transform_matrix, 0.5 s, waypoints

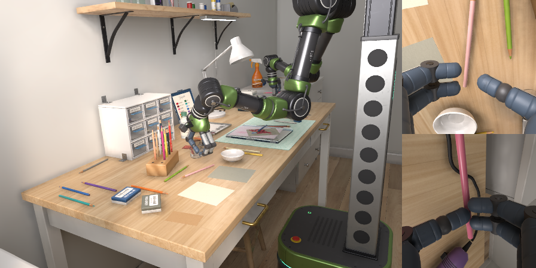R 492 -629 818, -6 -64 -76, 3 -76 64, 0, tips 0 -8 129, 12 8 130, -12 8 131. L 382 559 801, 0 0 -100, 95 -31 0, 17, tips 0 18 129, 12 -16 130, -12 -16 130. Base. Camera -186 1455 1188, 51 -81 -28, -86 -51 -6
right matrix: 0.998 0.031 -0.056 0.492 -0.012 -0.765 -0.644 -0.629 -0.063 0.643 -0.763 0.818; gripper: 0.000; thumb: 0.000 -0.008 0.129; index: 0.012 0.008 0.130; middle: -0.012 0.008 0.131
left matrix: 0.312 0.950 -0.004 0.382 0.950 -0.312 0.002 0.559 0.001 -0.004 -1.000 0.801; gripper: 0.017; thumb: 0.000 0.018 0.129; index: 0.012 -0.016 0.130; middle: -0.012 -0.016 0.130
base: 0.000 0.000 0.000

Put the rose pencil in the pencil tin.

right matrix: 0.995 -0.043 0.090 0.419 0.039 -0.661 -0.750 -0.423 0.091 0.750 -0.656 0.841; thumb: 0.000 0.006 0.120; index: 0.012 -0.004 0.123; middle: -0.012 -0.005 0.123
left matrix: 0.312 0.950 -0.004 0.382 0.950 -0.312 0.001 0.560 0.000 -0.004 -1.000 0.801
